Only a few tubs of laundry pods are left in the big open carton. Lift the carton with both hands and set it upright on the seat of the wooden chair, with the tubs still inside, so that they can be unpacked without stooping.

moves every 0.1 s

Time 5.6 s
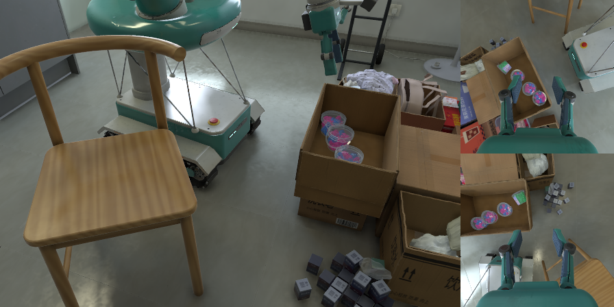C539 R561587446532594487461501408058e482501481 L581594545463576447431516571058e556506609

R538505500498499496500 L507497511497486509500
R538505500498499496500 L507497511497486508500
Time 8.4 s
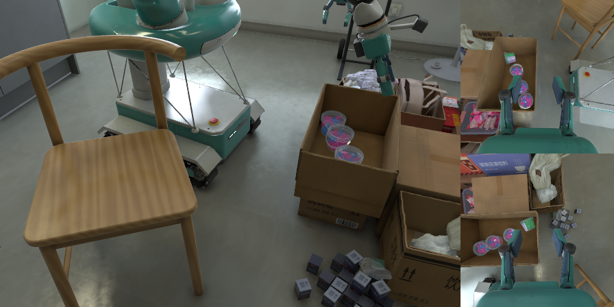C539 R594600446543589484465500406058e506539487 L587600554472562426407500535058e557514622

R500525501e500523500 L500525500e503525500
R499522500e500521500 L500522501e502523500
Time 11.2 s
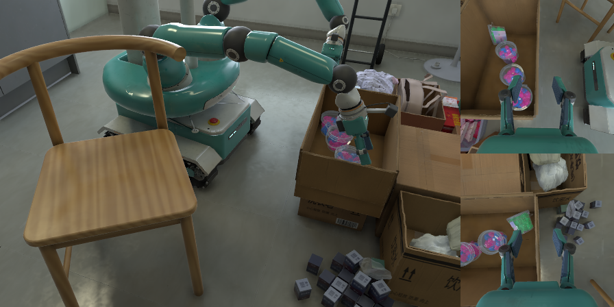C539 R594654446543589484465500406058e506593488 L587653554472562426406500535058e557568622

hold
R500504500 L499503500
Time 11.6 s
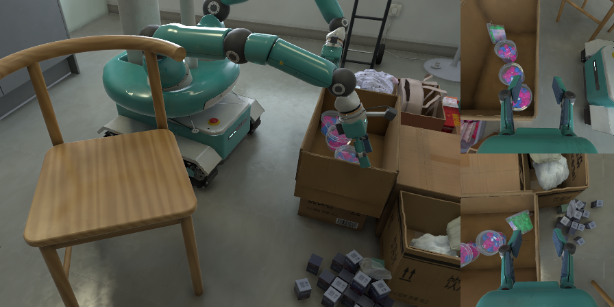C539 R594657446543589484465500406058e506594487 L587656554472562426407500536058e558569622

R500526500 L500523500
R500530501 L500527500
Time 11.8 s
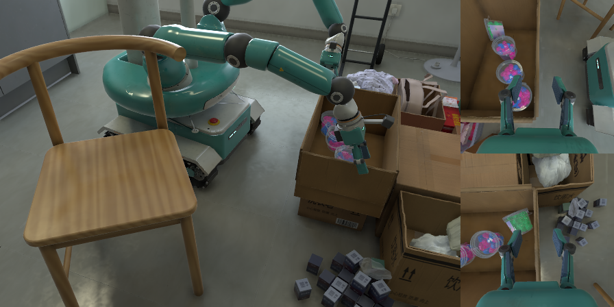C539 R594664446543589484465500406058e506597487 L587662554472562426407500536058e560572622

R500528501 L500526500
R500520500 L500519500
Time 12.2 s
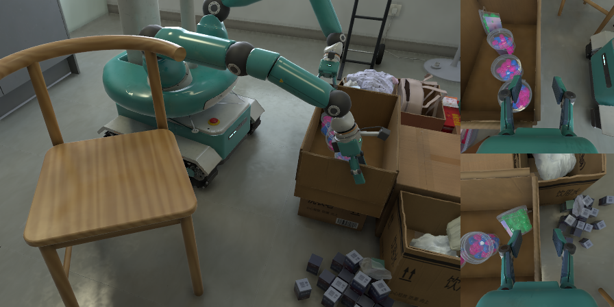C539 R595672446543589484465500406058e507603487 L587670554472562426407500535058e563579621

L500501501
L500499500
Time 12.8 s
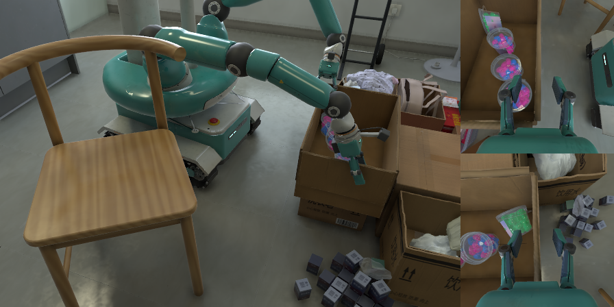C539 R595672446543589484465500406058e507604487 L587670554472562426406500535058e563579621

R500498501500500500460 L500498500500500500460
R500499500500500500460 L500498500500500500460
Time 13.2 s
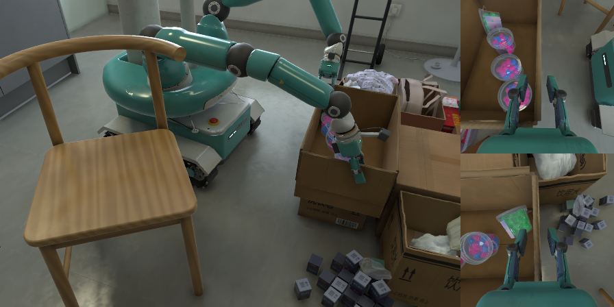C539 R595673446543589484465500406039e507604487 L587670554472562426406500535036e563579621

R499498500500500500461 L499499500500500500464
hold
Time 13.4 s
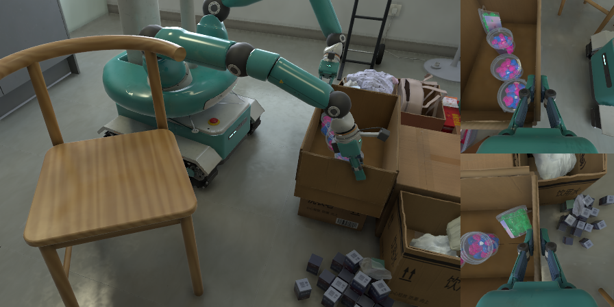C539 R595672446543589484465500406008e507604487 L587670554472562427406500535008e563579621

hold
hold
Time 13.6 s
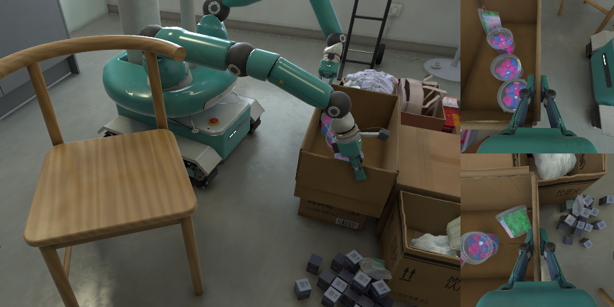C539 R595672446543589484465500406008e507604487 L587670554472562427406500535008e563579621

hold
hold
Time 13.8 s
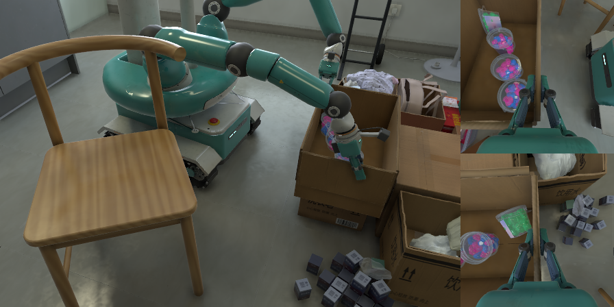C539 R595672446543589484465500406008e507604487 L587670554472562427406500535008e563579621

hold
hold
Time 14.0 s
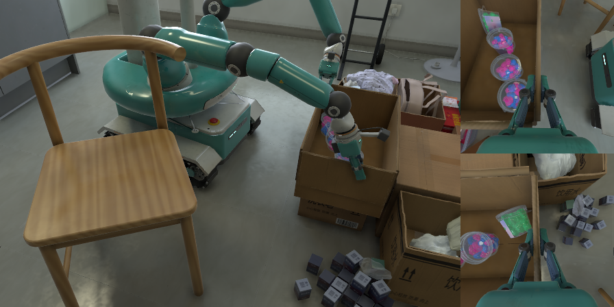C539 R595672446543589484465500406008e507604487 L587670554472562427406500535008e563579621

hold
hold
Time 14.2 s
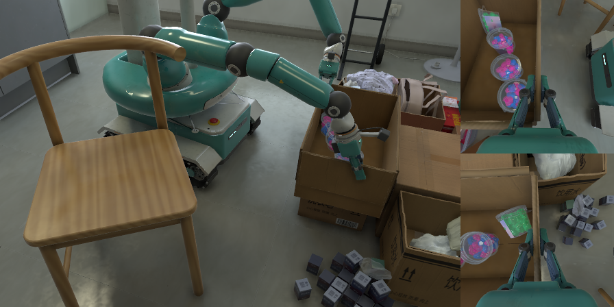C539 R595672446543589484465500406008e507604487 L587670554472562427406500535008e563579621

hold
R500496501 L500497500
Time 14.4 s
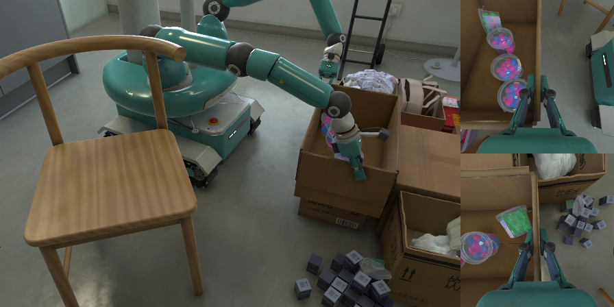C539 R595672446543589484465500406008e507604487 L587670554472562427406500535008e563579621

R500493501 L500493500
R500485501 L500485500
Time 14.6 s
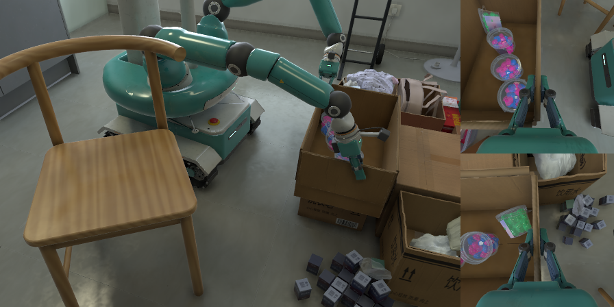C539 R594672446542589484465500406008e507603487 L587670554472562427406499535008e563579621

R500475500 L500476500
R502466500 L500470499
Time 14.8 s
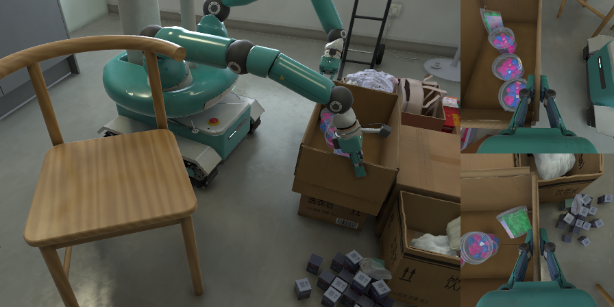C539 R594668446541590484465500406008e507601487 L587665554471562427406498535008e561576621

R503465500 L500469499
R502468500 L500471500
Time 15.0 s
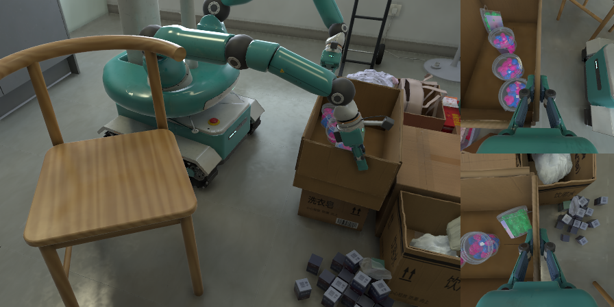C539 R594662446541590484465500406008e507598487 L587659554472562427406498534008e560572622

R502475500 L500478500
R502482500 L500486500
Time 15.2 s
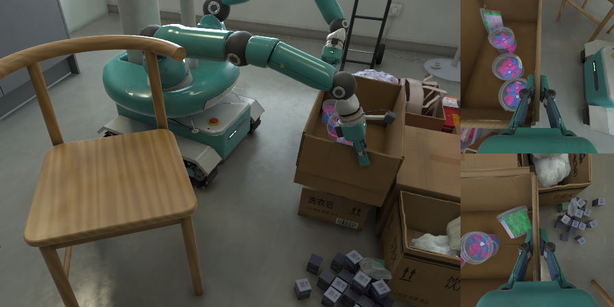C539 R594659446541590484465499406008e506596488 L587656554472562427406498535008e558570622

hold
L500494500
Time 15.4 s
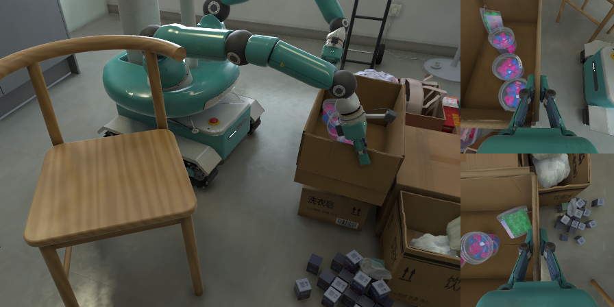C539 R594658446541590484465499406008e506595488 L587656554472562427406498534008e558569622

hold
hold
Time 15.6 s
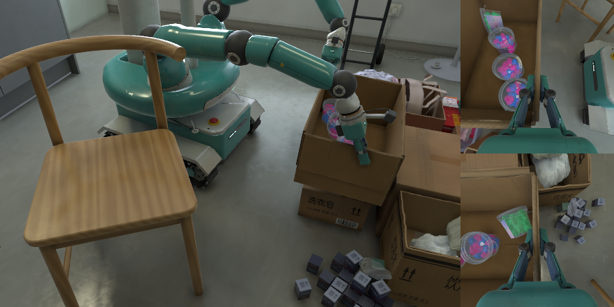C539 R594658446541590484465500406008e506595488 L587656554472562427406498535008e558569622

R499490498500501497500 L499492498
R496485495 L498487495499502497500
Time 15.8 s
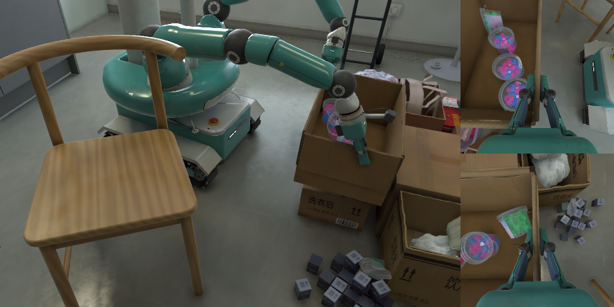C539 R594657446542589484465500406008e506594487 L587655554472562427406498535008e558569622

R491477490500503497500 L497479491499503497500
R486472487500504497500 L496473487499504497500
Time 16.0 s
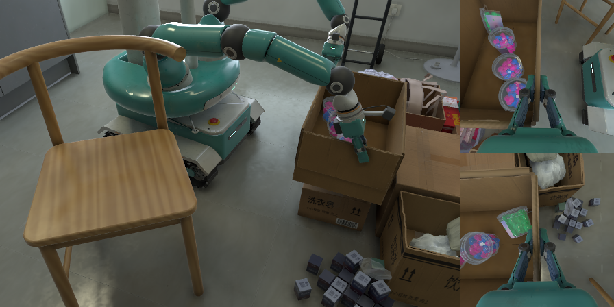C539 R591653443542589483463500407008e504590486 L586651552471562427407499537008e557567621

R480465482500505497500 L494466482499505497500
R475460479500505498500 L492461479499506497500
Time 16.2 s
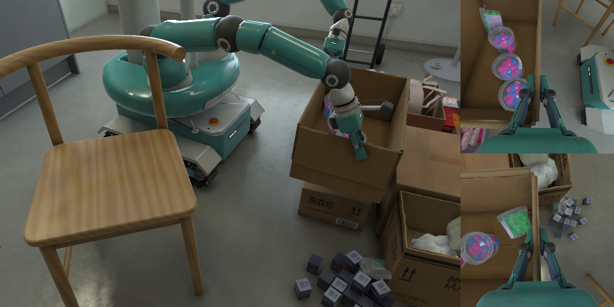C539 R588648440543589482461500408008e500584484 L586646549469562428408499539008e555564619

R471458477500506498500 L490460477498506497500
R468459477500506497500 L489460476498507497500
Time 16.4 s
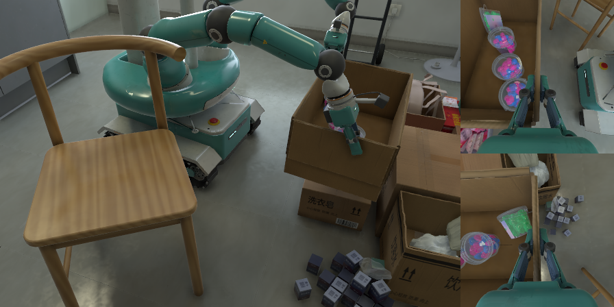C539 R580638434542588480456500410008e495577482 L583636542466563430410500543008e552560617

R466461477500507497500 L488461476498507497500
R464463477500507498500 L486463476498507498500
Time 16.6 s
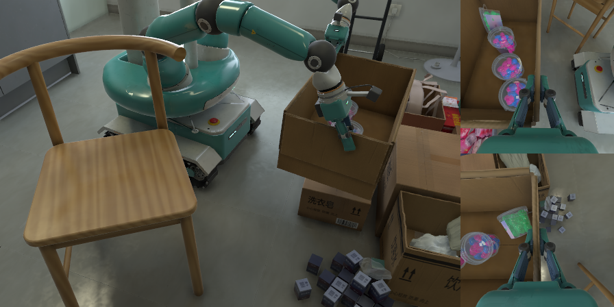C539 R572631429542588478452501412008e489571480 L580628537463563432412500548008e550557614

R462465478500507499500 L484466476498507498500
R460467478500507498500 L483468475498507498500
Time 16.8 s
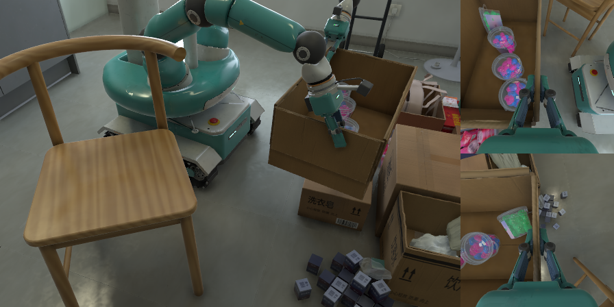C539 R564625424541588476448501414008e483565479 L577622531460563434414500551008e548556611

R458469479500507498500 L481470476498507498500
R456471480500507499500 L479472476497507498500
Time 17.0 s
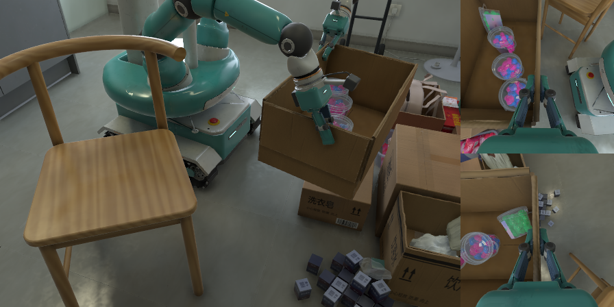C539 R555619419540588474445501417008e476560478 L572617526457563435417500555008e546554607

R454474481500507499500 L478475477497507498500
R452476482500507499500 L477477477498507498500
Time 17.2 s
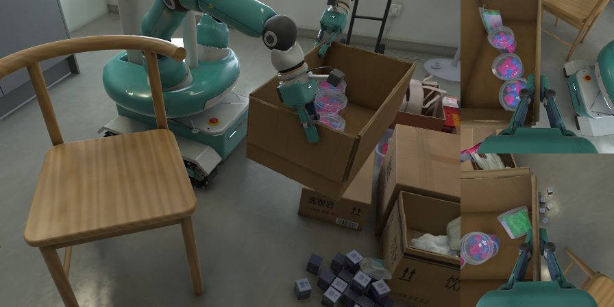C539 R547615416539588473442501419008e470556478 L569613522455563437419500558008e544553604

R451479484500507499500 L475479478498507498500
R450481485500507499500 L473481480497507498500
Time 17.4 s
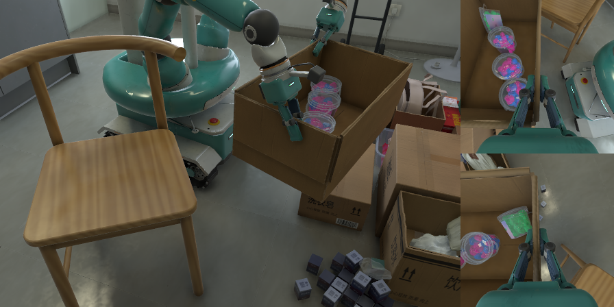C539 R537612412538588471438501422008e463552478 L564609517452563439422500562008e542552601

R449483487500507499500 L471484481497507498500
R448485488500507499500 L470486481497507499500
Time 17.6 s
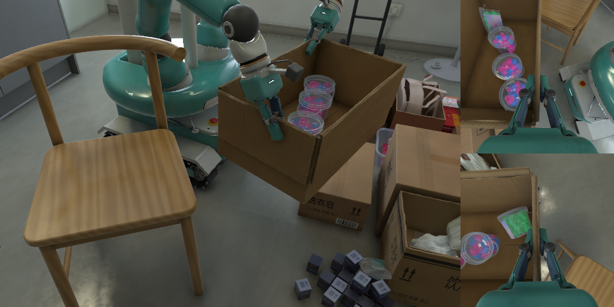C539 R526609409536588469434501425008e456549479 L557607512449563441425501566008e540551598

R448488490500507499500 L469487482498507499500
R447489491500507499500 L468488483498507499500
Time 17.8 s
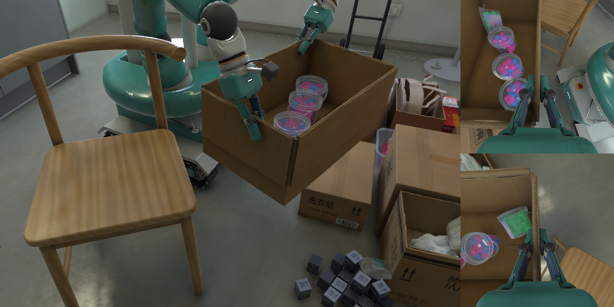C539 R514607406535588467431501428008e449546481 L551605508446563444428500569008e538550595

R447490492500507499500 L466490485497506499500
R446492493500506499500 L465492486497506499500
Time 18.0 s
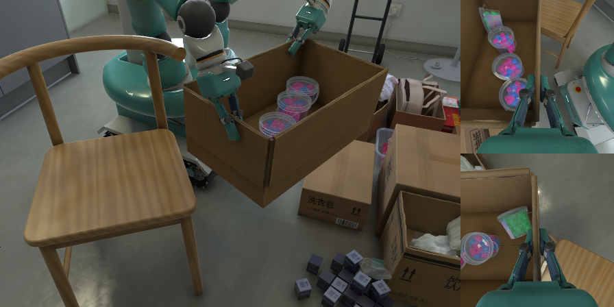C539 R500605404533588465427500431008e443543483 L541603504444563446431500573008e535549593

R446494495500506499500 L465493487497506499500
R446495496500506499500 L464495487497506499500
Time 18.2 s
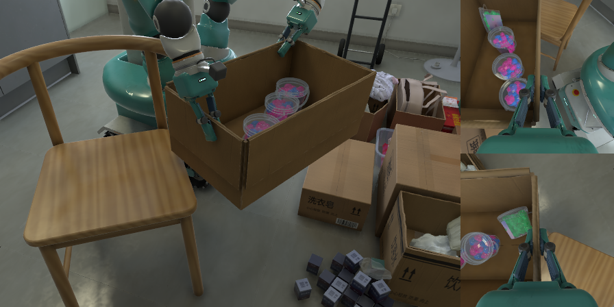C539 R488605402532588464425500434008e438541485 L533603501442563449434500575008e532547591

R446495497500506499500 L464495489497506499500
R445497498500506499500 L463496489498506499500
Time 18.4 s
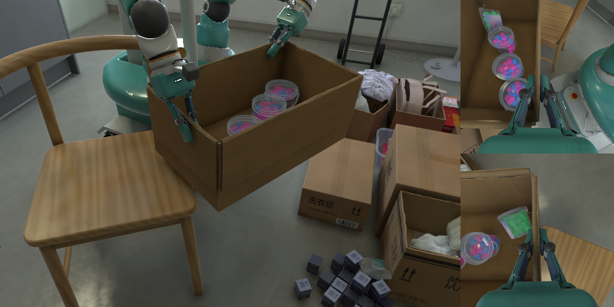C539 R477605402531588463422500437008e433540488 L525603498440563451437500578008e529546589

R445497499500506499500 L463497490497506499500
R446498500500506499500 L462498491497506499500
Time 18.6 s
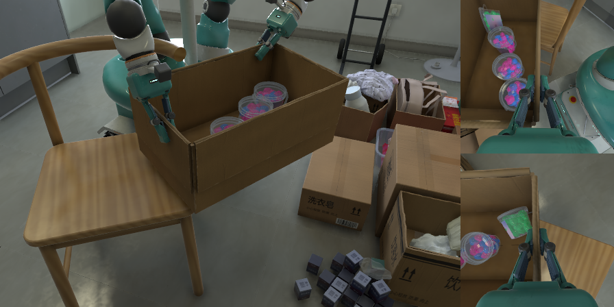C539 R465605401529588462420500440008e430538491 L517603496438563453440501580008e526545587

R446499502500506499500 L461498493498506499500
R446500502500506499500 L461499493498505499500
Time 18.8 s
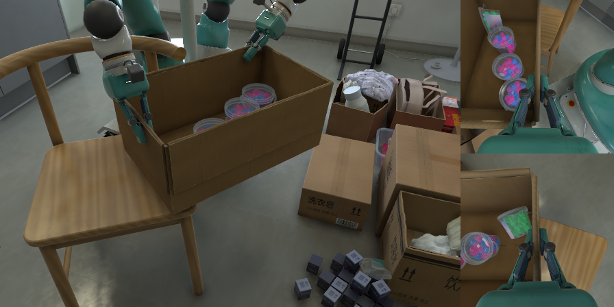C539 R453606401528588461418500443008e427537493 L509604494436563456443500582008e523544585

R447501503500506499500 L462500494497505499500
R450501503500505499500 L464500494497505499500
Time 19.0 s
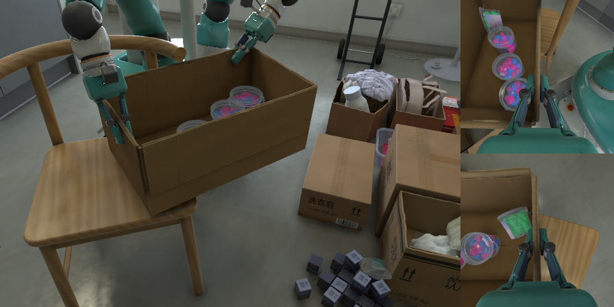C539 R442607402527587459416500445008e425537494 L500605493435563457446501584008e520543583

R457502503501505499500 L469501496498504500500
R466503503 L475502497498504500500
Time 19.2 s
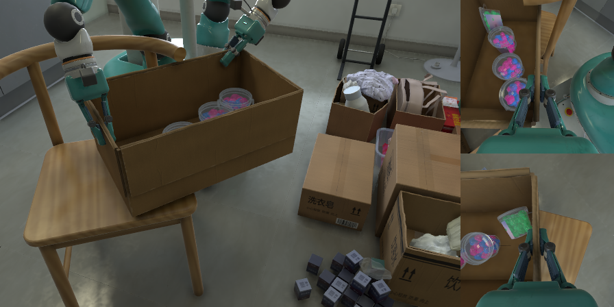C539 R435608402526588459415500447008e423537495 L495606492434563459447500585008e517543581

R478504503500503499500 L484503499497503499500
R486504502 L490503499496503499500
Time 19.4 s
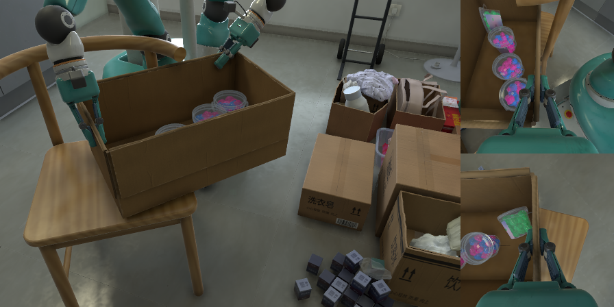C539 R429610402525587459414500448008e422537495 L491608491434563460449501586008e516543580

R493503501500502499500 L496502500496502499500
R498503501 L498501500
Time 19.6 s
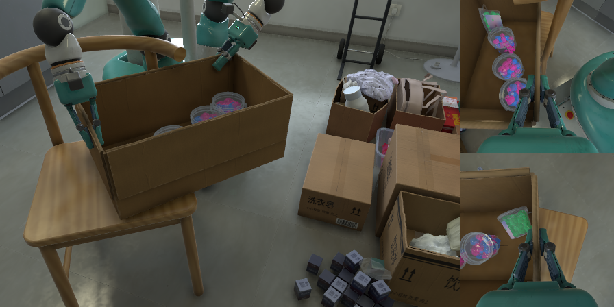C539 R428610402526587458414500449008e422537495 L490609491434563460449502586008e516543580

R500502501 L500500501
R500502501 L501499500
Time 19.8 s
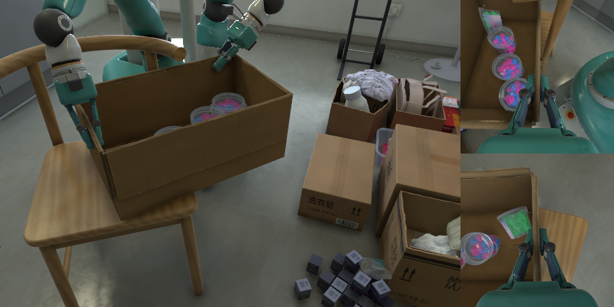C539 R428611402526587457414500449008e422537495 L490609491434563459449502586008e516543580

L501498500
hold
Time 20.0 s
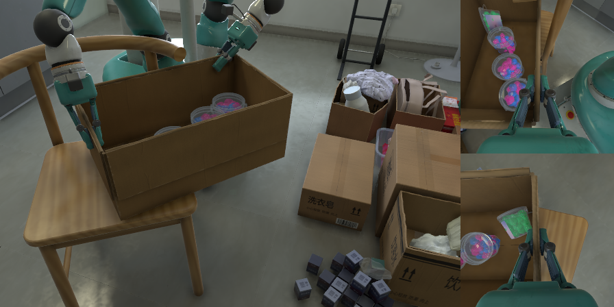C539 R428611402526587457414500449008e422537495 L490609491434563459449502586008e516543580

hold
L500500500499501500540
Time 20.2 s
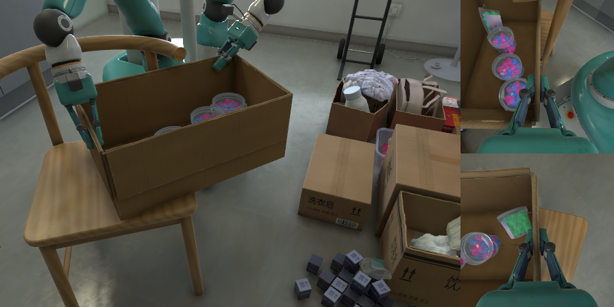C539 R428611402526587457414500449008e422537495 L490609491434563459449502586008e516543580

hold
hold
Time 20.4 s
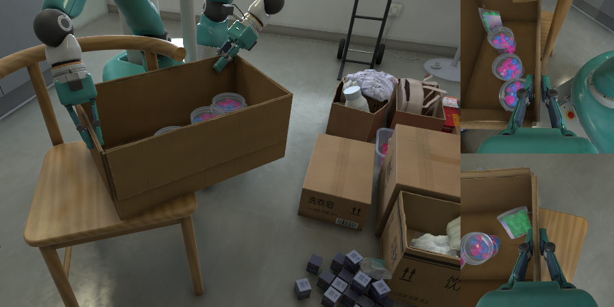C539 R428611402526587458414500449008e422537495 L490609491434563459449502586014e516544579

hold
hold
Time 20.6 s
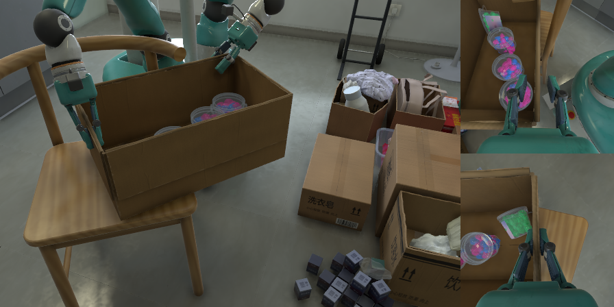C539 R428611402526587458414500449008e422537495 L490609491434563459450503586046e516544579

hold
hold
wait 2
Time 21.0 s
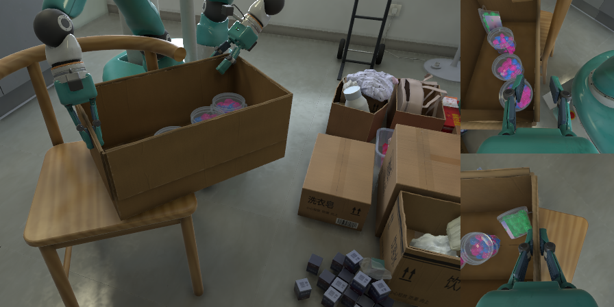C539 R428611402526587458414500449008e422537495 L490610491433563459450503586048e516544579

L501494501500500501500
L503488502500500502500
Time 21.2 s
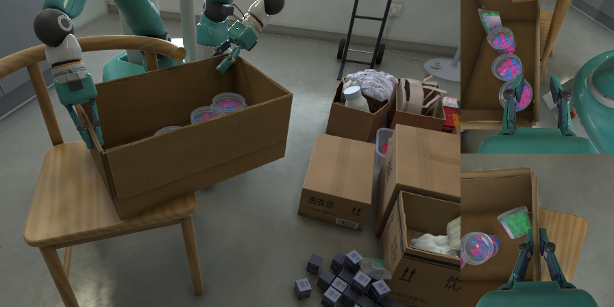C539 R428611402526587458414500449008e422537495 L490609491433562459450503587048e516543580

L507479504499499503500
R500500500 L512470506499499504500
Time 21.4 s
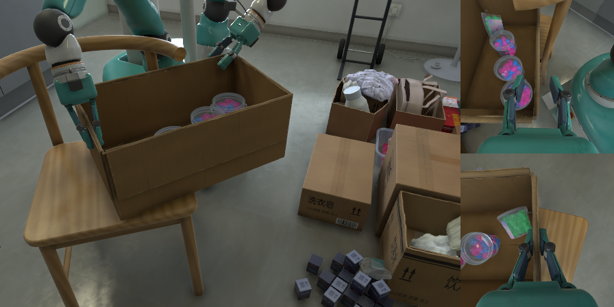C539 R428611402526587458414500449008e422537495 L491605492432561459449502586048e516543581

L520471508498499506500
L529480509497498508500
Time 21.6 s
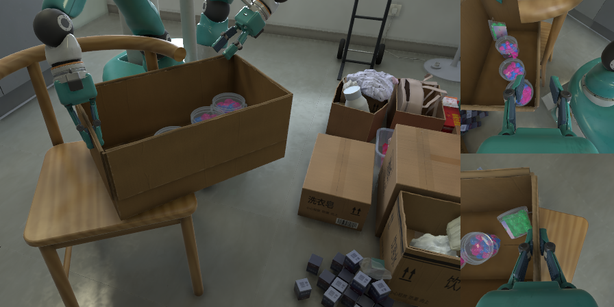C539 R428611402526587458414501449008e422537495 L495598494430557457449501586048e518542584

L537492509495496510500
L541502508494495510500
